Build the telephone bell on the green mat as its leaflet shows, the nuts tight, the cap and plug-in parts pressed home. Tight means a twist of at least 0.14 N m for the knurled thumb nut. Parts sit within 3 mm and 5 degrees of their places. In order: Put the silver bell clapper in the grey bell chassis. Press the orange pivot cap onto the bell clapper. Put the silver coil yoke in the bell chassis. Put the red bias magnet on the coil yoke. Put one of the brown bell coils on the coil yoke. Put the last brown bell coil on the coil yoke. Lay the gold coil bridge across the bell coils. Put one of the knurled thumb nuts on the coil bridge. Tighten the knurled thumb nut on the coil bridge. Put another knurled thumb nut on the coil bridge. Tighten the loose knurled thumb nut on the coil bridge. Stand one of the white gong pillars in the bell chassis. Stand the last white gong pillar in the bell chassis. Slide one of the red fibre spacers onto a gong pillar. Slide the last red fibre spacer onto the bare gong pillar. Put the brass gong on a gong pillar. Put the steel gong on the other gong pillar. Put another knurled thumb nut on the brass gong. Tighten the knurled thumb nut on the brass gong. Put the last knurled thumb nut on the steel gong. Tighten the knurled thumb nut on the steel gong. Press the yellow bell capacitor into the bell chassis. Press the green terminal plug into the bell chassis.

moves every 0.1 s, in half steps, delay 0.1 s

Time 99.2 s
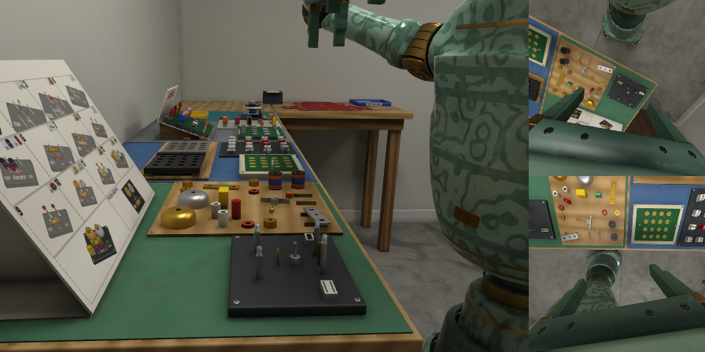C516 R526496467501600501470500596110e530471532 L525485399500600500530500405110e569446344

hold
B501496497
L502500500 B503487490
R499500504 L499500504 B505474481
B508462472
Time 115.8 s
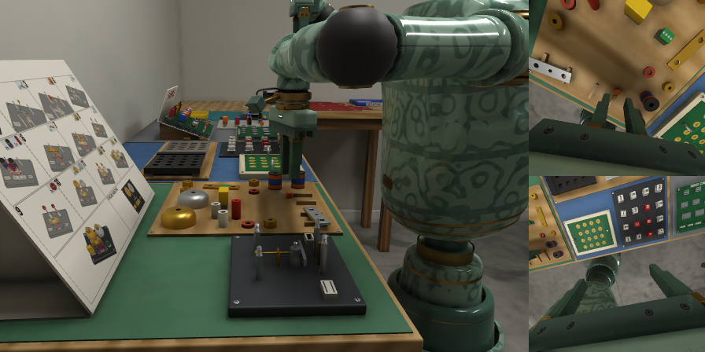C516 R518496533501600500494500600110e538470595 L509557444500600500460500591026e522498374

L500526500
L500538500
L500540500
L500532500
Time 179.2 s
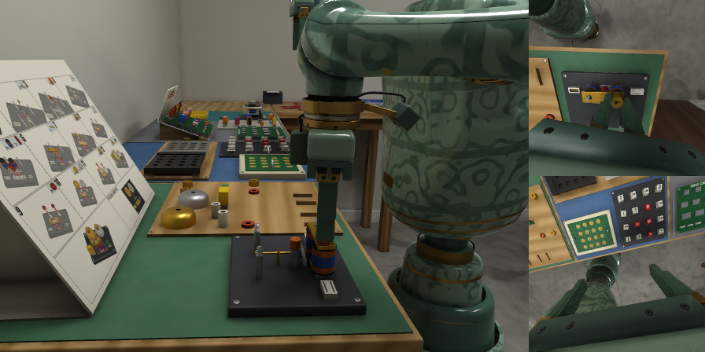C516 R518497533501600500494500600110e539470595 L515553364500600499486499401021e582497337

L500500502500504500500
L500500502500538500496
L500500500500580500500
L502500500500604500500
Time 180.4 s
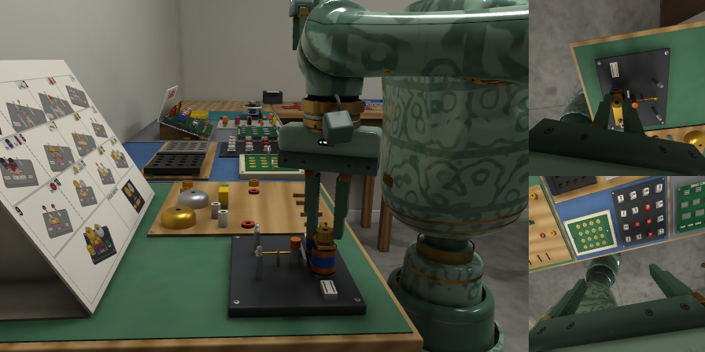C516 R518497533501600500494500600110e539470595 L515553364500600500413500549021e582497337

L502500502500610500500
L502500502500610500500
L502500502500610500500
L502500502500610500500
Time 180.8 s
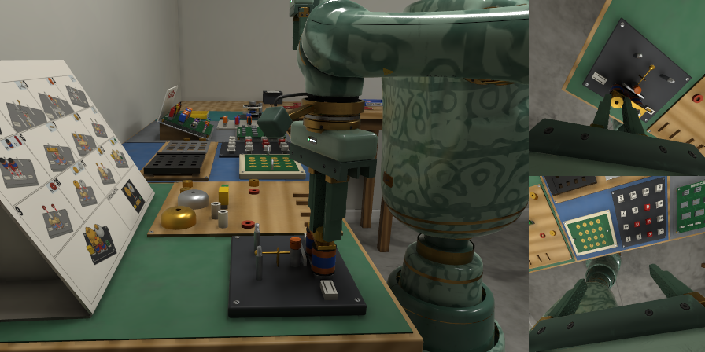C516 R518497533501600500494500600110e539470595 L515553364500600500477500597021e582497337

L502500502500610500500
L502500500500610500500
L502500500500612500500e498498498
L502500500500610500500
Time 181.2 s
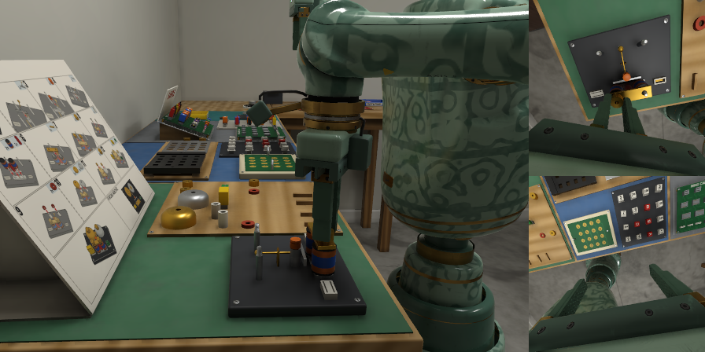C516 R518497533501600500494500600110e539470595 L515553364500600500557500582021e582497337

L502500500500610500500
L502500500498610500500
L502500500498610500500
L502500500500610500500
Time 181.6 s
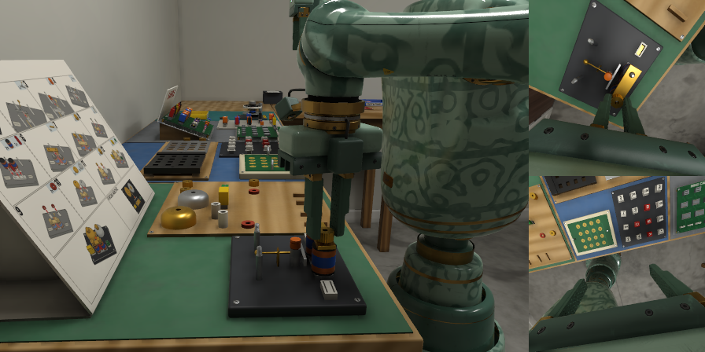C516 R518497533501600500494500600110e539470595 L515553364500600499599500514021e582497337

L502500500500610500500
L502500500500610500500
L502500500500610498500e496498499
L502500500500610498500
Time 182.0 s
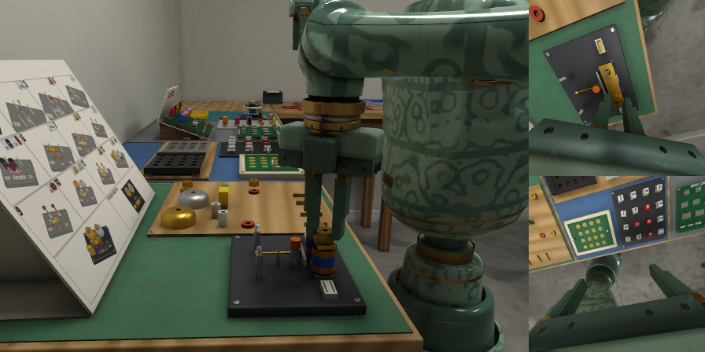C516 R518497533501600500494500600110e539470595 L515553364500600500577500437021e582497337

L502500500500608500500
L502500500500574500500
hold
hold
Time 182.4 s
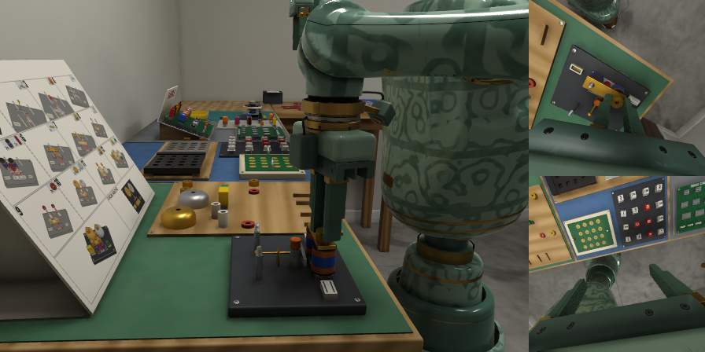C516 R518497533501600500494500600110e539470595 L515553364500600500534500406021e582497337

L502500500500500500500
L502500500500500500510
L502500500500500500508
hold
hold
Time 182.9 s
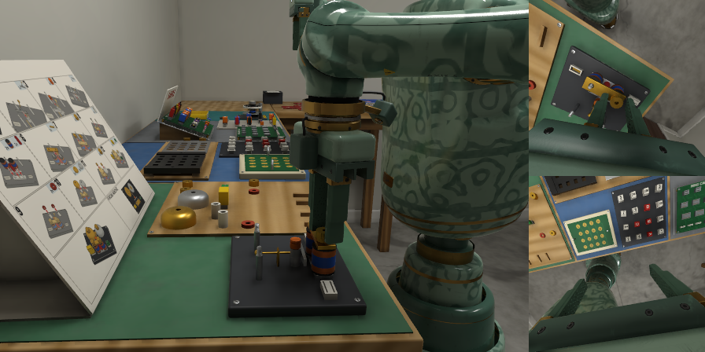C516 R518497533501600500494500600110e539470595 L515554364500600500534500406028e582497337

L500498502500498500500
L500498502500464500500
L500500500500418500500
L500500500500394500500
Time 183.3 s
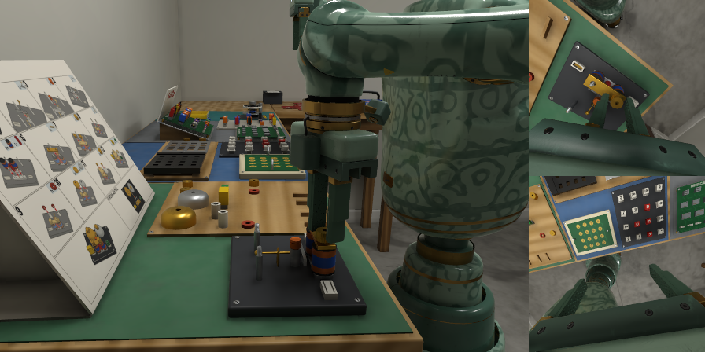C516 R518497533501600500494500600110e539470595 L515554364500600500552500414029e582497337

L500498500500390500500
L500500500500390500500
L500500500500390500500
L500500500500390500500
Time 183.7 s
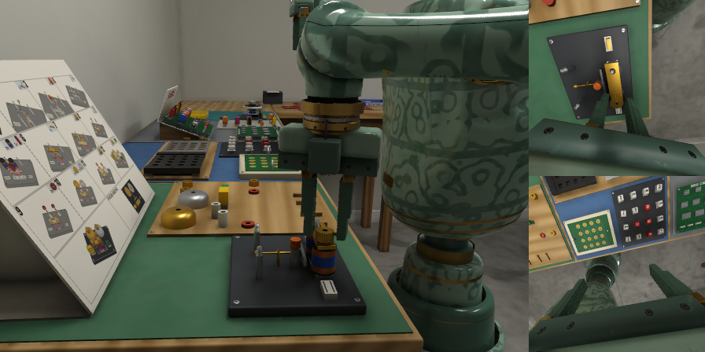C516 R518497533501600500494500600110e539470595 L515554364501600500600499490029e582497337

L500500500500390500500
L500498500500390502500
L502498500500390500500
L502498500500390500500
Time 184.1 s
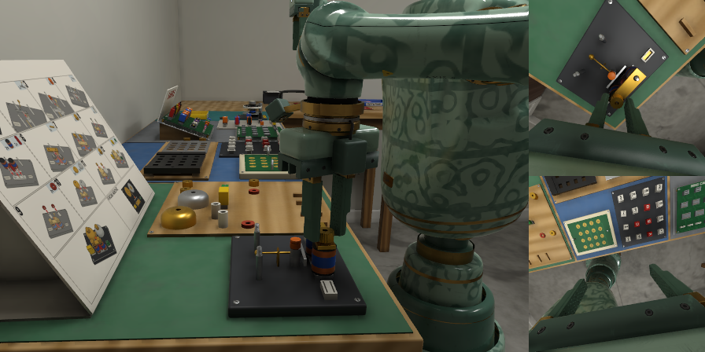C516 R518497533501600500494500600110e539470595 L515554364500600500581500558029e582498337

L500500500498390500500
L500500500498390500500
L500500502500388500500
L502500500500390500500
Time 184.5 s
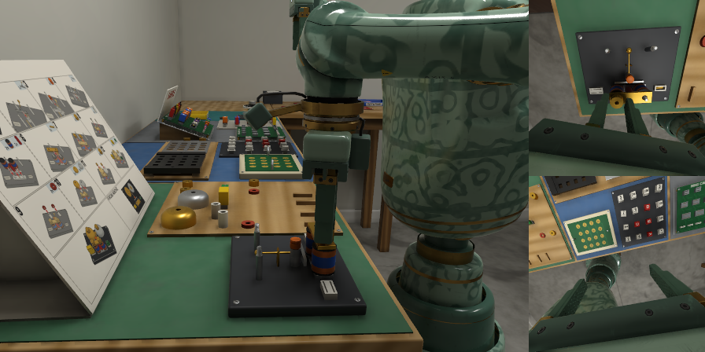C516 R518497533501600500494500600110e539470595 L515554364500600499512501599029e581498337

L502500500500390500500
L502500500500390500500
L500498500500390502500
L500498500500390500500
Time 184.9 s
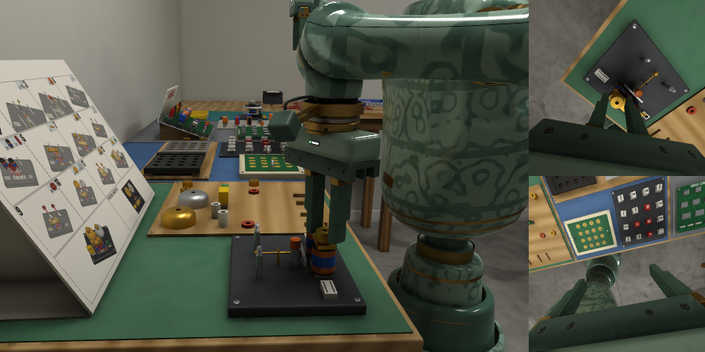C516 R518497533501600500494500600110e539470595 L515554364500600499435501576029e582498337

L502500502500390500500
L500500500500390500500
L502500500500388500500
L500500500500390500500
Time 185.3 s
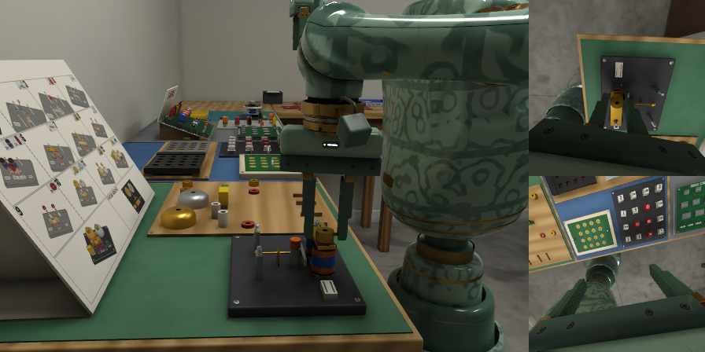C516 R518497533501600500494500600110e539470595 L515554364500600500400500492029e582498337

L502500500500390500500e500496498
L500498500500390500500
L500498500500390500500
L500500502500390500500
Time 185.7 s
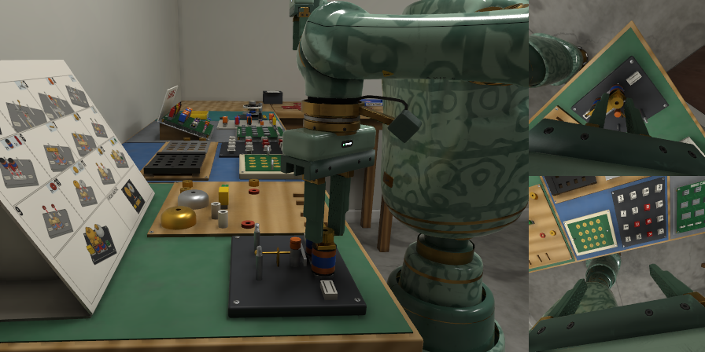C516 R518497533501600500494500600110e539470595 L515554364500600499438500421029e582498337

L502500502500392500500
L502500500500426500500
L502500500500472500500
hold
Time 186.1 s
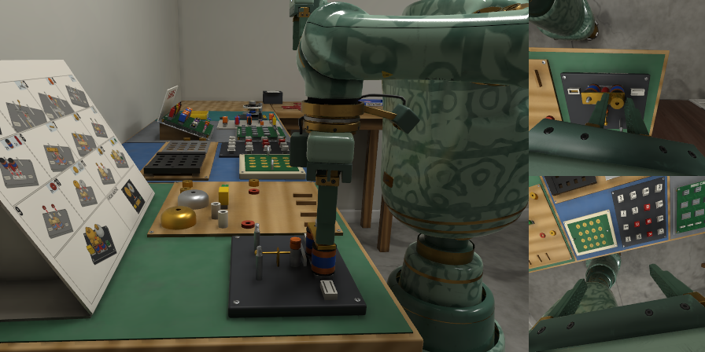C516 R518497533501600500494500600110e539470595 L515554364501600499487499401029e582498337

L500498500500500500488
hold
hold
hold
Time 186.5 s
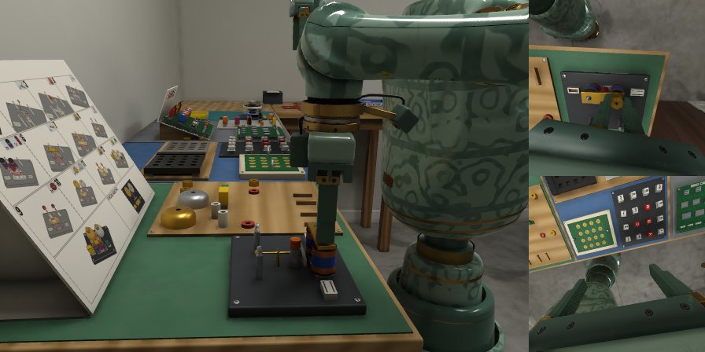C516 R518496533501600500494500600110e539470595 L515554364501600499487499401021e582498337

L500500500500504500500
L500500500500538500496
L500500500500580500500
L500500500500604500500
L500500502500610500500
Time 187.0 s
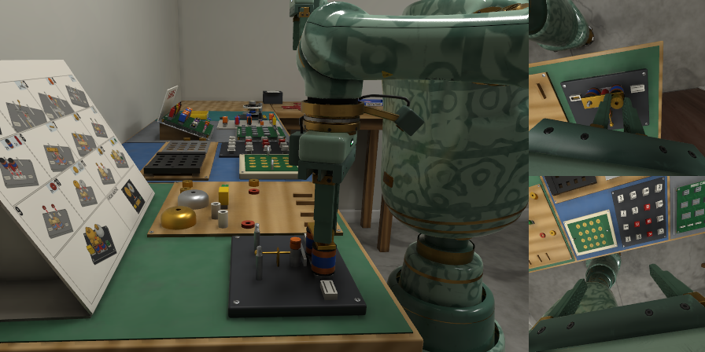C516 R518496533501600500494500600110e539470595 L515554364500600499450500413021e582498337

L500500502500610500500
L500500502500610500500
L500500502500610500500
L502500502500610500500
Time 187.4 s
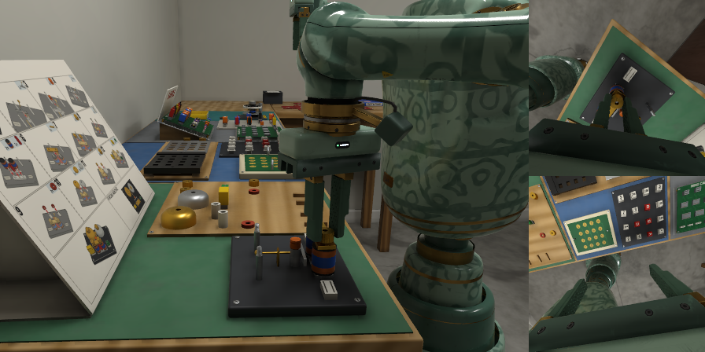C516 R518496533501600500494500600110e539470595 L515554364500600499405500468021e582498337

L502500502500612500500
L502500502500610500500
L502500502500610500500
L502500502500610500500
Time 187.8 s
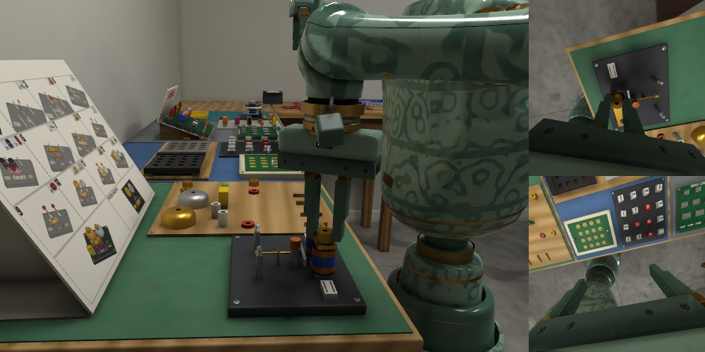C516 R518497533501600500494500600110e539470595 L515554364500600499413500548021e582498337

L502500502500610498500
L502500502500610498500
L502500502500610500500e498494498
L502500502500610500500
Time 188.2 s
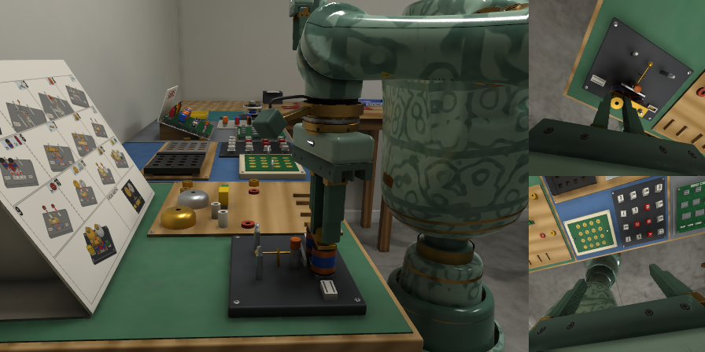C516 R518497533501600500494500600110e539470595 L515554364500600499487501599021e582498337

L502500502500610500500
L502500500500610500500
L502500500500610500500
L502500500500610498500
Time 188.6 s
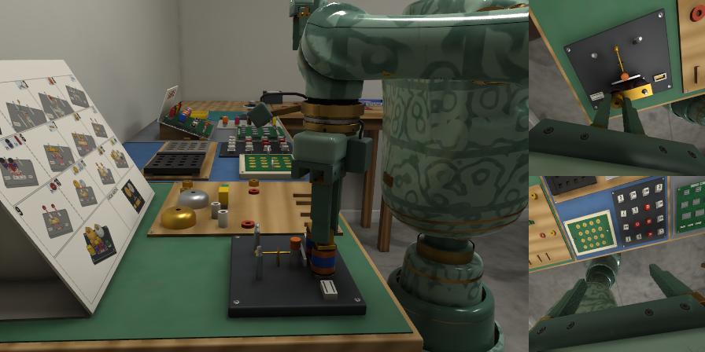C516 R518497533501600500494500600110e539470595 L515554364500600500564500577021e582498337

L502500500500610498500
L502500500500610500500
L502500500500610500500
L502500500500610500500
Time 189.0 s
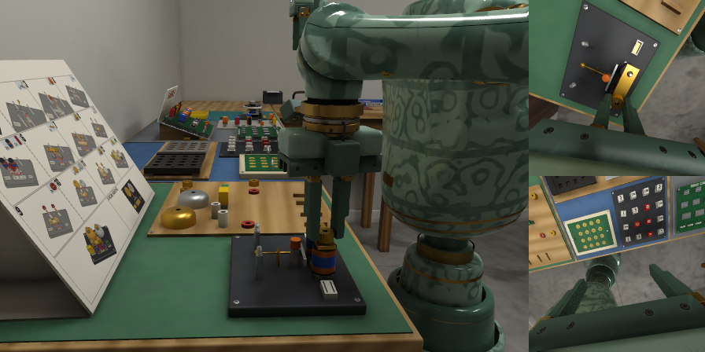C516 R518497533501600500494500600110e539470595 L515554364500600499600500505021e582498337

L502500500500610500500
L502500500500610500500
L502500500500610500500
L500500500500606500500
